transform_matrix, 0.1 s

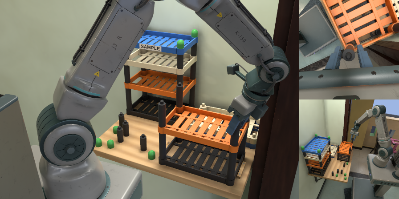R 355 -328 967, 15 30 -94, 90 -44 0, 35. Base. Camera -438 -396 1473, 81 33 -47, 37 -93 -3
matrix: 0.416 0.897 0.151 0.355 0.844 -0.442 0.305 -0.328 0.340 0.001 -0.940 0.967; gripper: 0.035
base: 0.000 0.000 0.000

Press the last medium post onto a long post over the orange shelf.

matrix: 0.415 0.897 0.150 0.355 0.844 -0.441 0.304 -0.328 0.339 0.000 -0.941 0.966
